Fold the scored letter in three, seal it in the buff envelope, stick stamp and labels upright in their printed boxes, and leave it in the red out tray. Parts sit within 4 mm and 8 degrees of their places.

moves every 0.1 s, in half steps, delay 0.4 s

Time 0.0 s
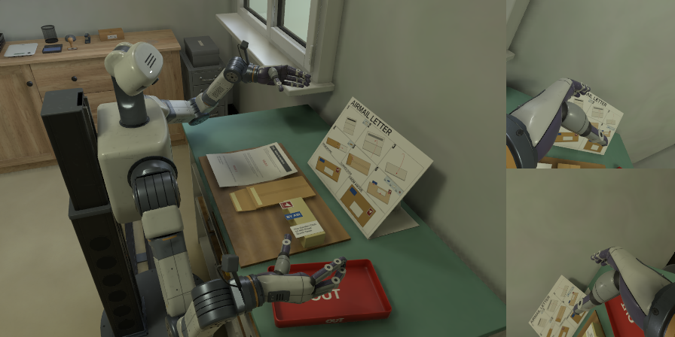C536 R534645375553498585585502448096t515488623i521606624m504606625r487607622l472604602e465721377 L538629542560514421420509441096t515512623i521394624m504394625r487393622l472396602e445687598

hold
R500498500 L500496500
R500490500e500490500 L500490500e500490500
R500480500e500480500 L500480500e500480500
R500468500e499468503 L500470500e498468501
R500460500e498460501 L498460501e498460501
R500450500e501452497 L500450500e502452499
R500444500e503448492 L500442500e506448499
R500444500e504448494 L500444500e506448499
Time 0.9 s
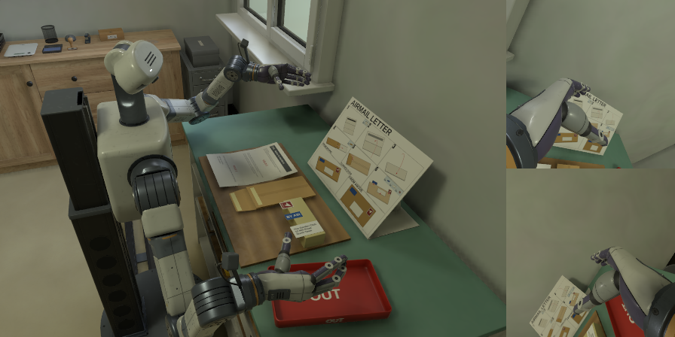C536 R534643375553498585585502447096t515488623i521606624m504606625r487607622l472604602e465717377 L538626542559514421420509441096t515512623i521394624m504394625r487393622l472396602e445683598

R500450500e501452497 L500450500e501452502
R500454500e500454500 L500456500e500454500
R500454500e500456500 L500456500e500454500
R500458500e499456503 L500456500e500456500
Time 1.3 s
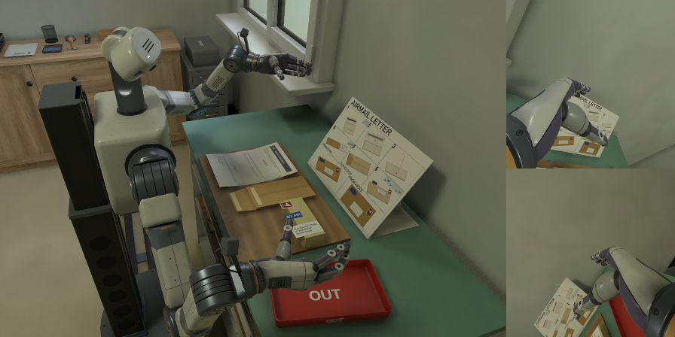C536 R534634375553498585585502448096t515488623i521606624m504606625r487607622l472604602e465710376 L538617542560514421420509441096t515512623i521394624m504394625r487393622l472396602e446676598

R500456500e501456502 L500454500e500454500
R500458500e499456503 L500456500e498456501
R500454500e500454500 L500456500e500454500
R500452500e499452498 L500454500e500454500
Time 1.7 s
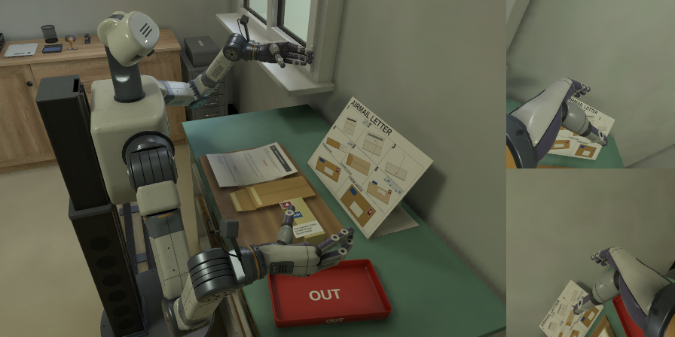C536 R534623375553498585585502447096t515488623i521606624m504606625r487607622l472604602e466698376 L538606542559514421420509441096t515512623i521394624m504394625r487393622l472396602e446664598

R500452500e500454500 L500454500e500454500
R500456500e500456500 L500454500e500456500
R500458500e499456503 L500456500e500456500
R500456500e499456503 L500456500e500456500
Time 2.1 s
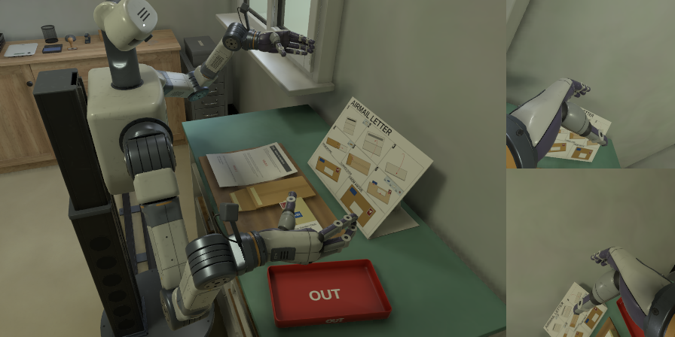C536 R534616375553498585585502447096t515488623i521606624m504606625r487607622l472604602e466691376 L538599542560514421420509441096t515512623i521394624m504394625r487393622l472396602e446658598

R500454500e500454500 L500454500e500454500
R500452500e500454500 L500454500e500454500
R500454500e500454500 L500454500e500454500
R500456500e499456503 L500456500e498456501
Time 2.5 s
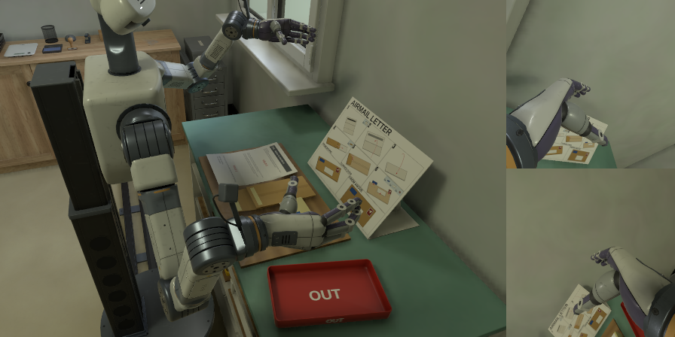C536 R535605375553498585585502448096t515488623i521606624m504606625r487607622l472604602e465680376 L538589542560514421420509441096t515512623i521394624m504394625r487393622l472396602e446646598

R500454500e500454500 L500454500e500454500
R500454500e500454500 L500454500e500454500
R500456500e499456503 L500458500e498456501
R500466500e495462509 L500466500e494462501
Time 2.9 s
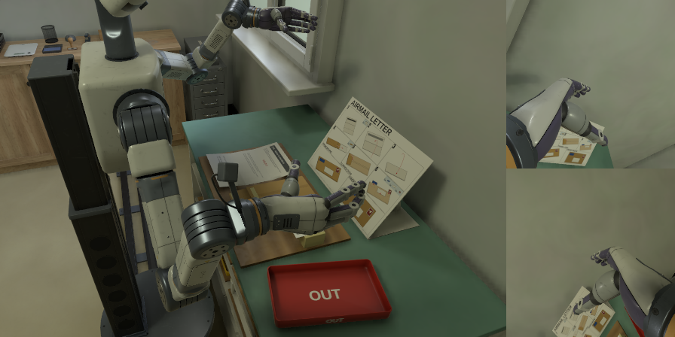C536 R534597375553498585585502447096t515488623i521606624m504606625r487607622l472604602e466673376 L538581542560514421420509441096t515512623i521394624m504394625r487393622l472396602e446639598

R500478500e495472509 L500478500e494474501
R500488500e498486505 L500488500
hold
hold
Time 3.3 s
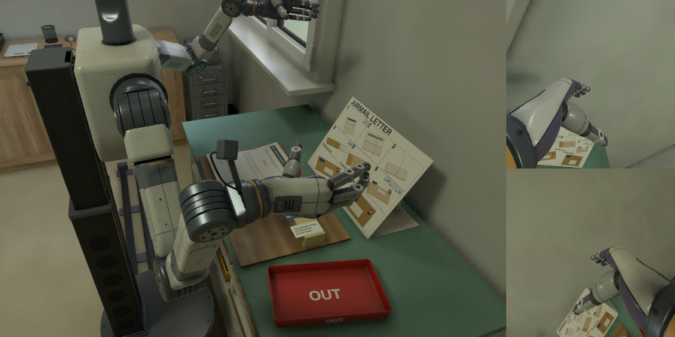C536 R534588375553498585585502448096t515488623i521606624m504606625r487607622l472604602e465664376 L538572542560514421420509441096t515512623i521394624m504394625r487393622l472396602e446630598

R500500500
B500506500
B500519500
B500531500
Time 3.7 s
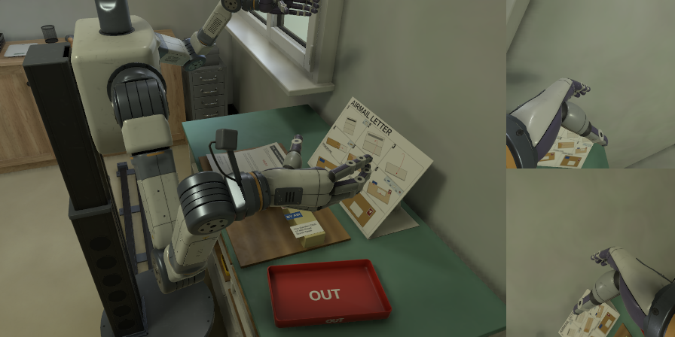C536 R534585375553498585585502447096t515488623i521606624m504606625r487607622l472604602e465661378 L538569542560514421420509441096t515512623i521394624m504394625r487393622l472396602e445627598

B500532500
B500521500
hold
hold
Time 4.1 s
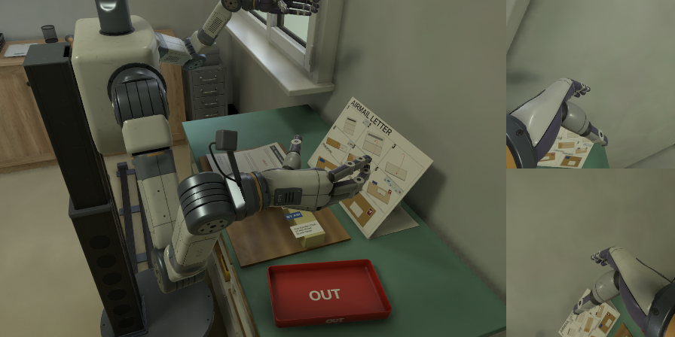C536 R534586376553498585585502448096t515488623i521606624m504606625r487607622l472604602e464661380 L538569543559514421420509441096t515512623i521394624m504394625r487393622l472396602e444627601

hold
hold
hold
hold
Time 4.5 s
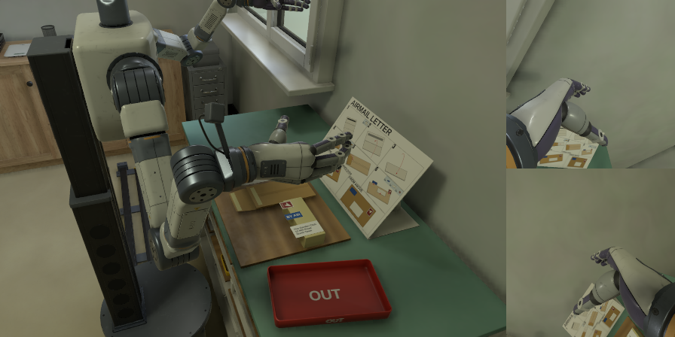C536 R530584390553499585585501447096t515488623i521606624m504606625r487607622l472604602e461661389 L533569556560513421420509441096t515512623i521394624m504394625r487393622l472396602e441627610

hold
hold
hold
hold
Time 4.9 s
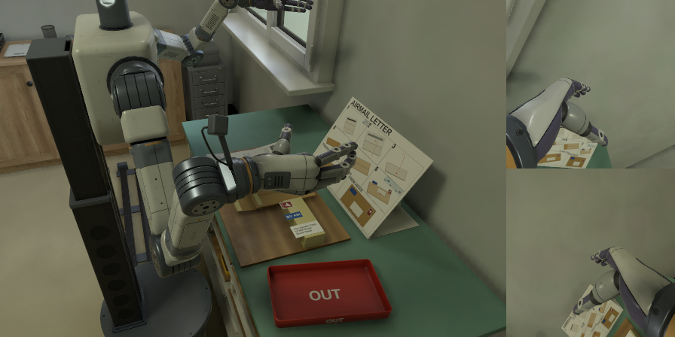C536 R530585387552498585585502448096t515488623i521606624m504606625r487607622l472604602e461661389 L535569553560514421420509441096t515512623i521394624m504394625r487393622l472396602e441627610

hold
Lt507496501i500497499m500499500
Lt537474501i501491496m500491499r500496499
Lt558443487i503475486m500478495r499487495l497496497
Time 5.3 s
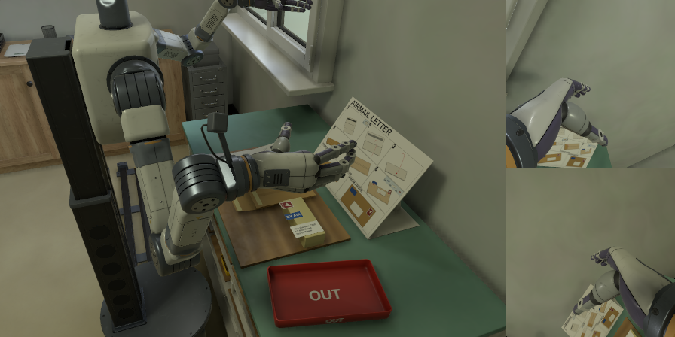C536 R531586386553498585585502447096t515488623i521606624m504606625r487607622l472604602e461661389 L535569552559514421420509441096t515512623i521394624m504394625r487393622l472396602e441627610

Lt551418467i505469479m500461483r497472485l494491493
Lt512411453i505470475m500464479r495469480l490484486
Lt487437463i503485485l491484485
Lt479467480i501496496m501491491r498491492l494492492
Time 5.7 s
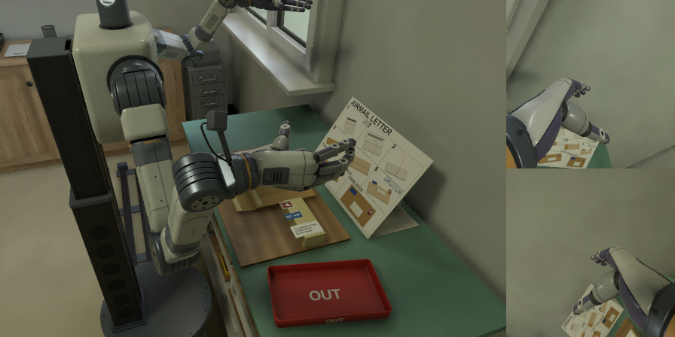C536 R531585386553498585585502447096t515488623i521606624m504606625r487607622l472604602e461661389 L535569553560514421420509441096t526506625i521392623m504392625r487392621l472396602e441627610

Lt488490495i499501502m500499499l497497497
Lt495505505i493524518m500526518r500510508l499501500
Lt492521512i490558527m499573519r503552520l502523512
Lt483535511i492580521m501600485r506591498l510563506
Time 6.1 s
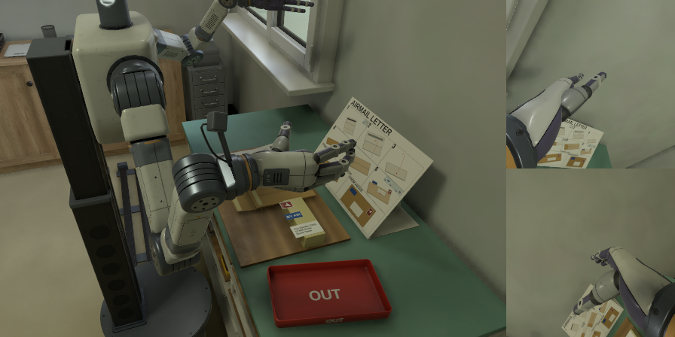C536 R531585386553498585585502447096t515488623i521606624m504606625r487607622l472604602e461661389 L535569553560514421420509441035t567404579i526360601m504349604r483359601l463382591e441627610

Lt471544501i498566507m502579455r507587459l515576477
Lt472537494i500537498m502537456r504550450l512552456
Li501511498r502513467
Li500504499m501502493l503501484
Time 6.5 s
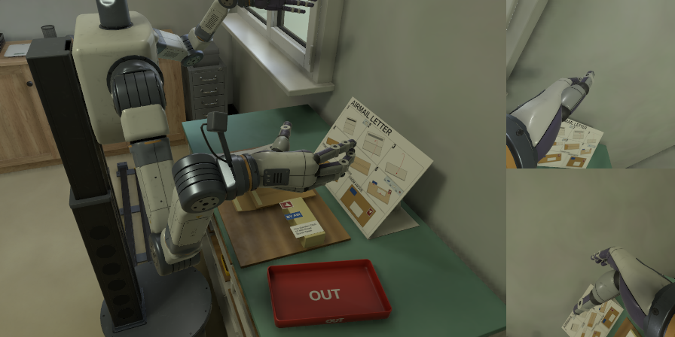C536 R531585386553498585585502447096t515488623i521606624m504606625r487607622l472604602e461661389 L535569553560514421420509441011t556406583i520383619m504377622r483373612l462386595e441627610

Lt495503496i500504499m500500496r500500495l501500495
Rt507504501i500503499m500501500 Lm500500497
Rt537527501i501509496m500509499r500504499 Lt498501498i500503499
Rt558557487i503525486m500522495r499513495l497504497 Lr500500499
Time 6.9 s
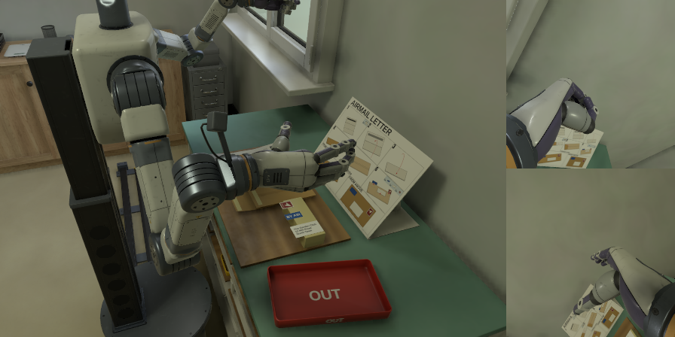C536 R531585386553498585585502447096t515488623i521606624m504606625r487607622l472604602e461661389 L535569553560514421420509441000t525454584i517447626m506456578r490460570l477461562e441627610

Rt551582467i505531479m500539482r496528485l494509493
Rt512589453i505530475m500536479r495531480l490516486
Rt487563463i503515485l491516485
Rt479533481i501504496m501508493r499509492l494508492
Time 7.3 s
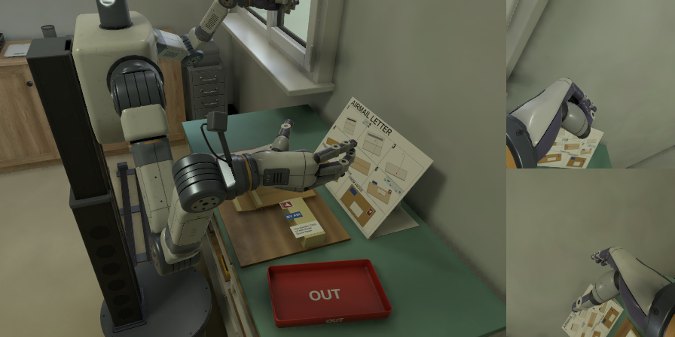C536 R531585386553498585585502447096t526494625i521608623m504609625r487607621l472604602e461661389 L535569553560514421420509441000t521455581i517451625m506456575r490460567l478461559e441627610

Rt486510496i499499502m500499501l497503497
Rt495495505i493476518m500478514r501488509l499499500
Rt492479512i490442527m499425517r502448520l502477512
Rt484465511i492420521m501400482r505409497l510437506
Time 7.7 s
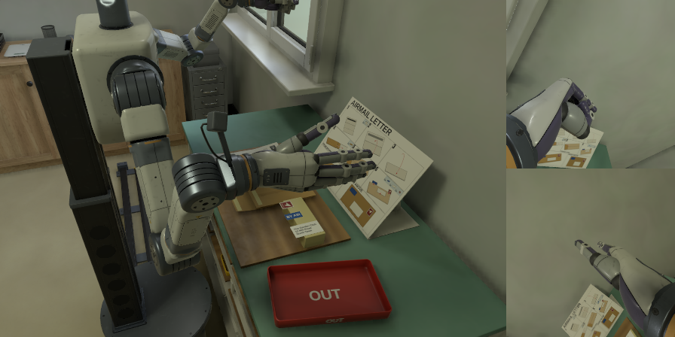C536 R531585386553498585585502447039t572591581i526640601m504650605r483640603l464617593e461661389 L535569553560514421420509441000t521456580i517452625m506457575r490460566l478461559e441627610

Rt471456501i498434507m503420456r506414459l515424477
Rt473464493i500463498m502464455r506451450l513446458
Rt481477493i501488498r502487468l508482463
Rt491489498i500494498m500499494r500499491l503499483
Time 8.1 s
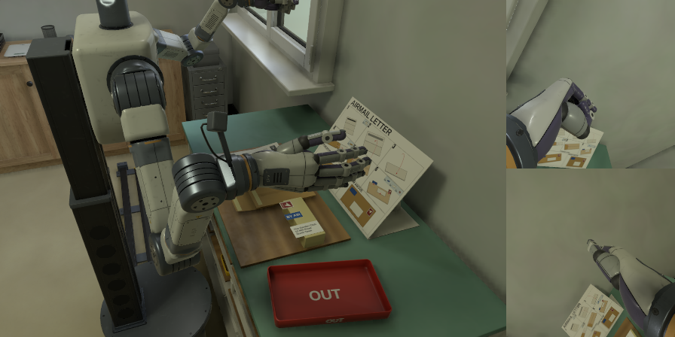C536 R531585386553498585585502447011t556594583i520617619m504624621r484625613l462614595e461661389 L535569553560514421420509441000t521456580i517452625m506457575r490460566l478461559e441627610

Rt496497499i501497499m500500498r500500494l501501494
R521520519491498504500t497497498i500496499 L501518493509504500500
R554550549478494510500 L505546482521512504500
R577578576468492512500 L509570476531518506500
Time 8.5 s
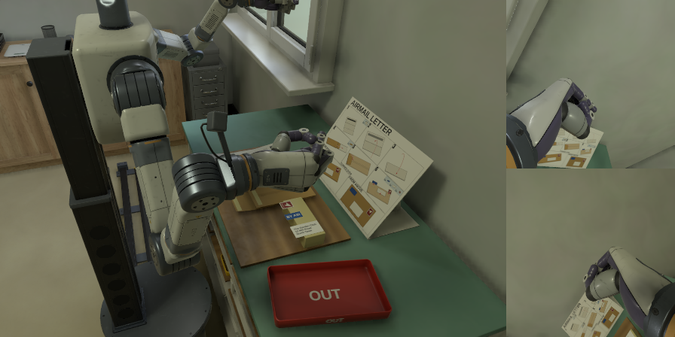C536 R531585386553498585585502447000t527549583i516553626m506544577r490540572l477538566e461661389 L535569553560514421420509441000t521456580i517452625m506457575r490460566l478461559e441627610

R580590587464490513500 L509580476533520505500
R569594592462488512500 L506582478535522505500
R556594593463486510500 L500580480532522503500
R545600598462484508500 L496580482531522502500
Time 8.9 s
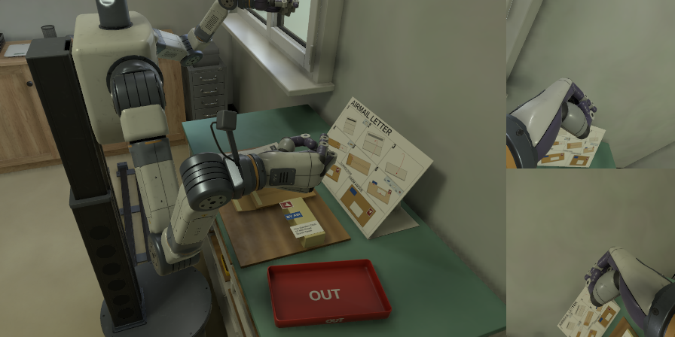C536 R535590390551505586586501449000t522545580i517549625m506544575r490540566l478539560e461661389 L535572551557519420418512444000t521456580i517452625m506457575r490460566l478461559e440627610

R534600599461484506500 L495580485529522501500
R525604603460480504500 L494582487529522501500
R515604605461478502500 L491582489529522501500
R505602607463476501500 L488582492526522500500
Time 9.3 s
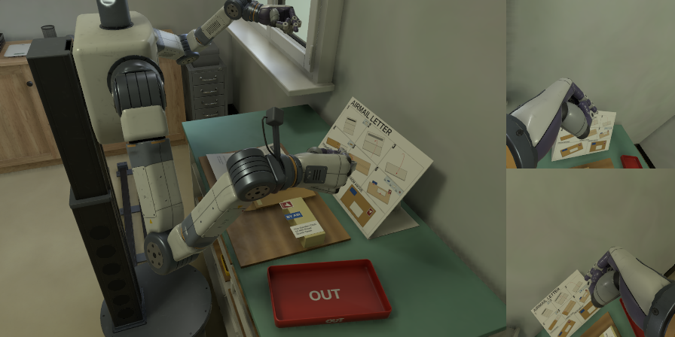C536 R549609408542530585590496457000t521544580i517548625m506544575r490540566l478539560e459663392 L536589547544539419410520461000t521456580i517452625m506457575r490460566l478461559e437627612

R493600608464474498500e484514522 L487582495525524498500
R482596608465472495500 L486582497523522497500
R474596610465470495500 L485582500523522497500
R463594610466470493500 L481582502523522497500
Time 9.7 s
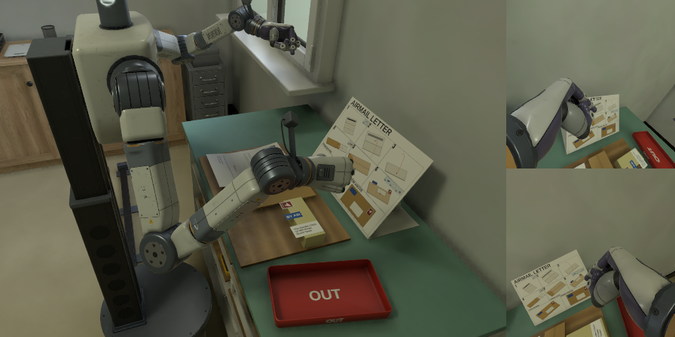C536 R554633430529556578596488473000t521544580i517548625m506544575r490540566l478539560e455666395 L534608544531557424405526481000t521456580i517452625m506457575r490460566l478461559e432628613

R455588607468468492500 L480580504522522495500
R442586606469466489500 L479582507519520494500
R434580605471464489500 L478580510518518492500
R426576604475462487500 L477580512517518493500
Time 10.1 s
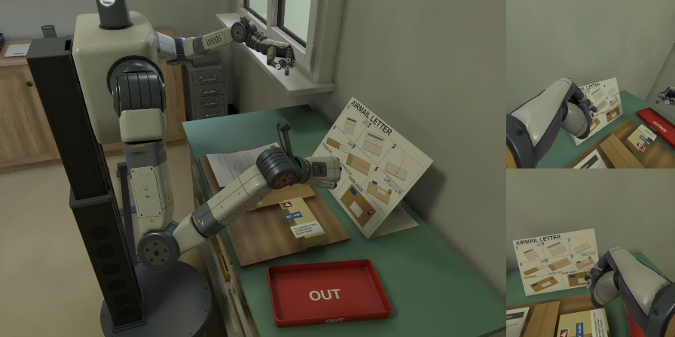C536 R549652451516573567598482496000t521544580i517548625m506544575r490540566l478539560e451668399 L530624543521568429404530500000t521456580i517452625m506457575r490460566l478461559e428630613

R419570605477460486500 L476580515517516493500e472508501
R411564600480460485500 L475580517517516493500
R403556597481460482500 L474576520517514493500
R396548596483458481500 L472578521517514493500
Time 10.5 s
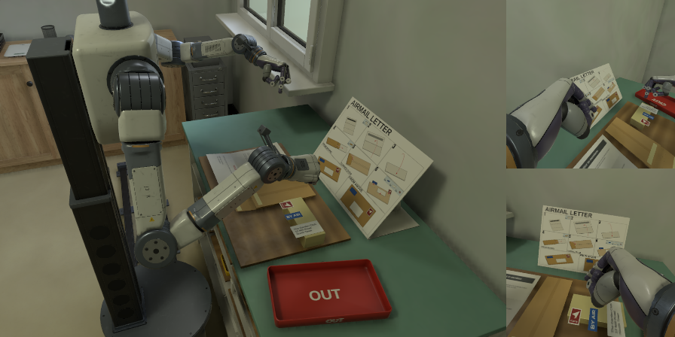C536 R537670472508584553594477523000t521544580i517548625m506544575r490540566l478539560e446670402 L526641545515576437407533517000t521456580i517452625m506457575r490460566l478461559e423633613

R389540592487458480500e465504515 L471576524516512491500
R385534587489458481500 L470576526516510491500
R379526583493458479500 L469572529517510493500
R376518580494458476500 L467572530518508492500
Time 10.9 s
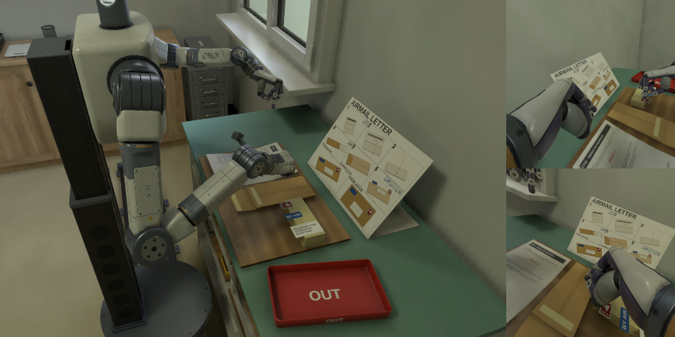C536 R519682491505591542581472551000t521544580i517548625m506544575r490540566l478539560e440671404 L521657549512582444411534531000t521456580i517452625m506457575r490460566l478461559e417635613

R371510574497458477500 L468570531517508493500
R372504567501460478500 L466574532517506493500
R373502560504462479500 L465578535517506495500
R400514546504470483500 L472576525514504496500
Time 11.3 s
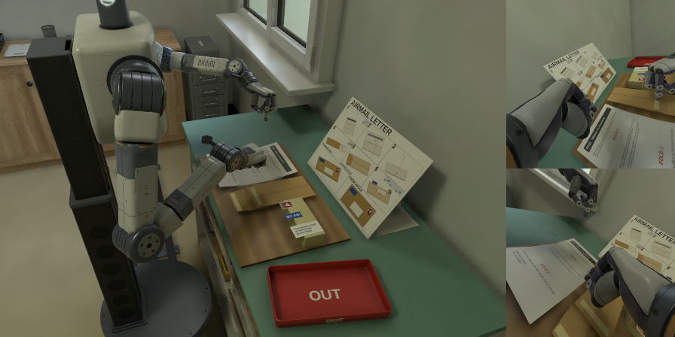C536 R499688506506593537561467572000t521544580i517548625m506544575r490540566l478539560e435671406 L515670554513586451415535540000t521456580i517452625m506457575r490460566l478461559e412637612

R445534524502484490500 L486562513
R483540507501494497500 L497544503502502499500
R500528500 L501526502
R502512499 L503508501502500499500
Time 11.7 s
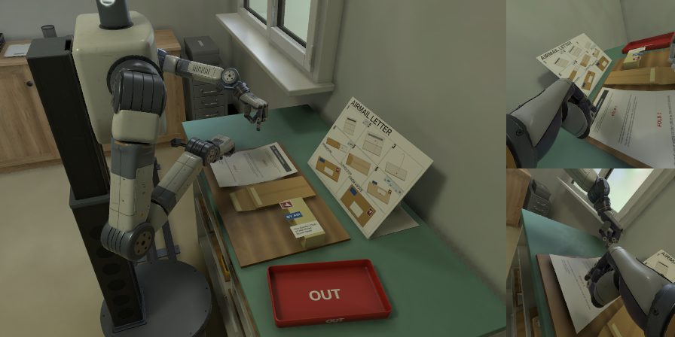C536 R474689520511591539534460585000t521544580i517548625m506544575r490540566l478539560e428671407 L509685561515591461419534548000t521456580i517452625m506457575r490460566l478461559e405638612

L500502500
hold
hold
hold
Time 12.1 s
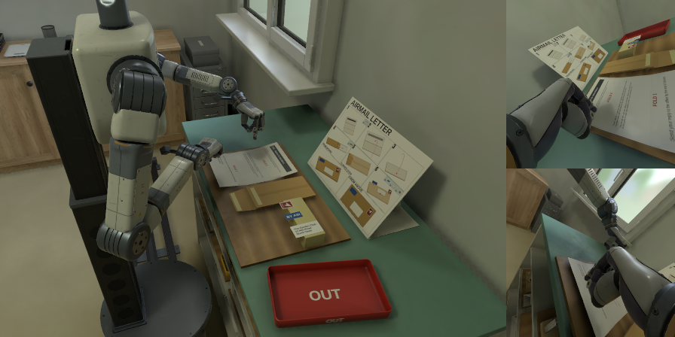C536 R467695523512591540526458587000t521544580i517548625m506544575r490540566l478539560e427670406 L507695562516592463420534550000t521456580i517452625m506457575r490460566l478461559e404642609

R499530498 L499526498
R496556495 L497554497e504520485
R496566495 L496570495
R499552498 L497562497
